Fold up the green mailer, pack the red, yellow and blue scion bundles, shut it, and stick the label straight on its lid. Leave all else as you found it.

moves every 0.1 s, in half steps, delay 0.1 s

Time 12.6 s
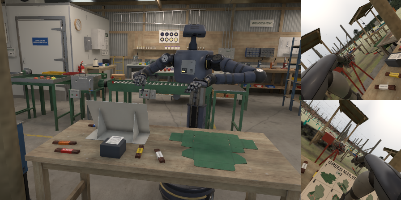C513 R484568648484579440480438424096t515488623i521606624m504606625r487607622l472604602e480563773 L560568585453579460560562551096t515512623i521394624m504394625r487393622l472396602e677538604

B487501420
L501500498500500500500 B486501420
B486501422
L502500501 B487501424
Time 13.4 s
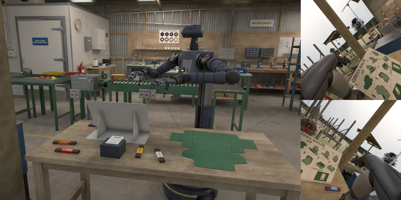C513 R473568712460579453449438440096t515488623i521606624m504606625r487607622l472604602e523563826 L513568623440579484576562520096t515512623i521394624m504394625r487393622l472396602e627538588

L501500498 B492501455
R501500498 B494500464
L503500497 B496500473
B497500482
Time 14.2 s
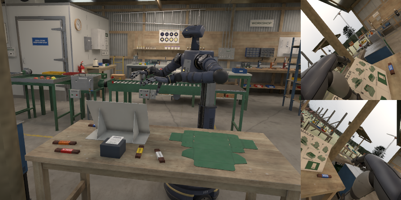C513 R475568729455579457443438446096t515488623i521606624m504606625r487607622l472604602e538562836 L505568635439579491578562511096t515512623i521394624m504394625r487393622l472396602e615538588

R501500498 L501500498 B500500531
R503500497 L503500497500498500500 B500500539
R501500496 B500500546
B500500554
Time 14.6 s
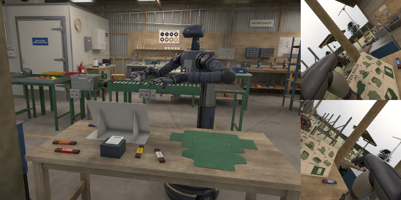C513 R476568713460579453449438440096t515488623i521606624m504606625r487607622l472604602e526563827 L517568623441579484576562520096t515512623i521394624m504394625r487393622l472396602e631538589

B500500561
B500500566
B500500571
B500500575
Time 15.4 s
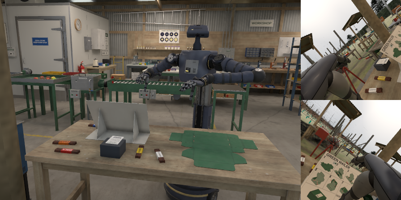C513 R493568660482579441477438425096t515488623i521606624m504606625r487607622l472604602e496563788 L567568594452579462562562549096t515512623i521394624m504394625r487393622l472396602e681538607

B500500581
B500500579
B500500576
B500500571
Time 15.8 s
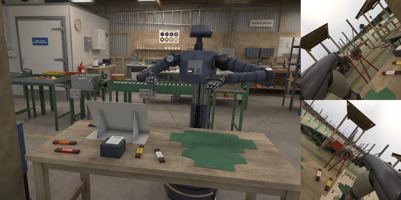C513 R515568631499579438498438421096t515488623i521606624m504606625r487607622l472604602e483563751 L604568587464579450546562564096t515512623i521394624m504394625r487393622l472396602e714538633

B500500567
R499500502 B500500561
B500500554
B500500547
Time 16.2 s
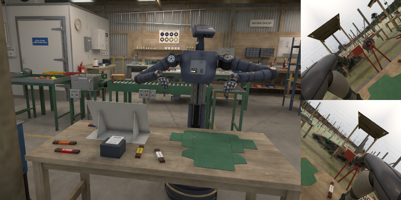C513 R533568616509579439512438422096t515488623i521606624m504606625r487607622l472604602e481563732 L628568588473579445535562571096t515512623i521394624m504394625r487393622l472396602e727538649

R499500502 L497500500 B500500539
B500500531
B500500522
R497500500 B500500513
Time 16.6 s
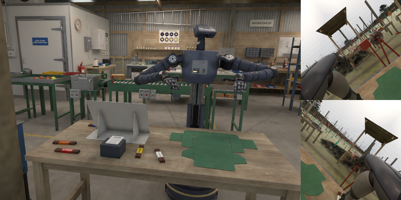C513 R546568608516579440520438424096t515488623i521606624m504606625r487607622l472604602e481563716 L643568591479579442527562574096t515512623i521394624m504394625r487393622l472396602e735538664

R496500502 L497500500
hold
hold
hold
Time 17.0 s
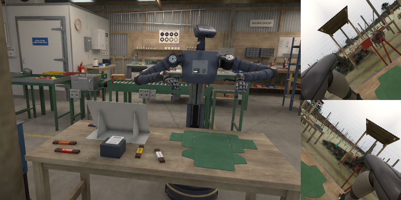C513 R547568607517579441521438424096t515488623i521606624m504606625r487607622l472604602e481563713 L645568591480579442526562574096t515512623i521394624m504394625r487393622l472396602e736538666

hold
hold
Re491484495
Re481462492
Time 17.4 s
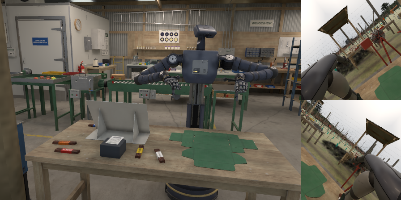C513 R547568607517579441521438424096t515488623i521606624m504606625r487607622l472604602e480561713 L645568591480579442526562574096t515512623i521394624m504394625r487393622l472396602e736538666

Re476448488
Re478448489
Re482456490
Re483454489
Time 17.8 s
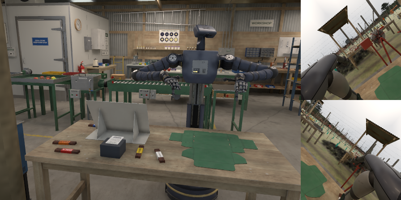C513 R547568607517579440521438424096t515488623i521606624m504606625r487607622l472604602e476551711 L645568591480579442526562574096t515512623i521394624m504394625r487393622l472396602e736538666

Re486456488
Re489460488
Re491464489
Re492466491
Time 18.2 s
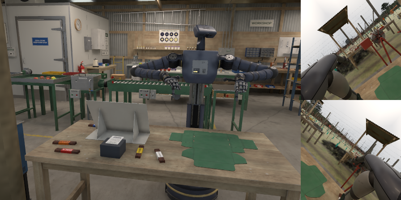C513 R547568607517579440521438424096t515488623i521606624m504606625r487607622l472604602e473542708 L645568591480579442526562574096t515512623i521394624m504394625r487393622l472396602e736538666

Re493466489
Re493464489
Re496468489
Re498472490
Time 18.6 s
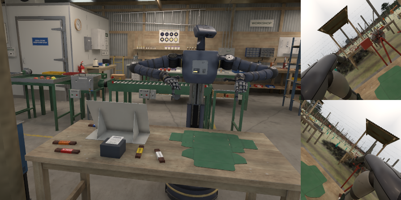C513 R547568607517579440521438424096t515488623i521606624m504606625r487607622l472604602e472535706 L645568591480579442526562574096t515512623i521394624m504394625r487393622l472396602e736538666

Re498472490
hold
hold
hold
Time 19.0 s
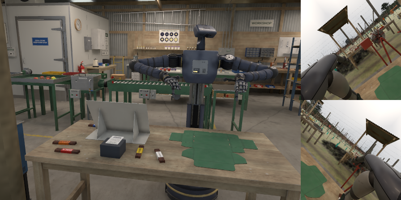C513 R547568607517579441521438424096t515488623i521606624m504606625r487607622l472604602e472531705 L645568591480579442526562574096t515512623i521394624m504394625r487393622l472396602e736538666

R501504498t500501500i500499500m500499500r500499500 L500504497t500499500i500501500m500501500r500501500l500501500
R509524484t500504501i500498501r500498500l500498501 L496524483t500496501i500502501r500503500l500502501
R516546466t500513503i500492502m500494500r500495500l500497502 L493546468t500487503i500508502m500506500r500505500l500503502
R519556456t500504501i500496501m500499500e518532450 L492556457t500496501i500504501m500501500
R519558456t500508501i500495501m500499500r500495500l500496502e520530451 L493558455t500498500i500504500m500503500r500503500l500501501
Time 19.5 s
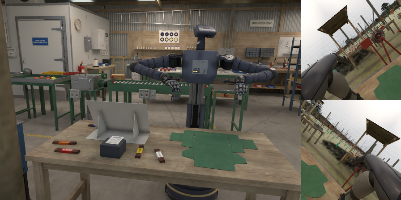C513 R549573604517579441522438424095t515493624i521602625m504604625r488604622l472603603e473535700 L644573588480579442526562574095t515507624i521398625m504396625r488396622l472397603e735541664

R521556460t500499499i500499499m500497500r500497500l500499501 L494556458t499500500i500499500m500501500r500503500l500503501
R521556463t500503500i500498500m500497500r500495500l500496502 L491554461t500491501i500504501m500504500r500505500l500504502
R518556463t500512501i500494501m500494500r500497500 L491554461t500498500i500503500m500505500
R518556460t500503500i500496500m500495500r500495500l500496502 L492556459t500499499m500505500r500505500l500502501
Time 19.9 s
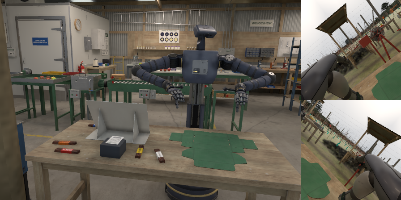C513 R553586595517579441522438424087t515498625i521598626m504601625r488599622l472599605e478542690 L642586578480579442526561575087t515502625i521401626m504399625r488401622l472403606e730549660

R519556459m500495500r500497500 L492556459500502500500t500501499i500501499m500505500
R521556460t500498499i500499499m500495500r500495500l500497501 L492556459t500498499i500503499m500505500r500505500l500503501e471528481
R521556460i500498499m500495500 L492556459t500496500i500504500m500505500
R519556461t500504500i500498500m500499500r500496500l501496501e537534468 L492554459t500495500i500505500m500505500r500505500l500503501
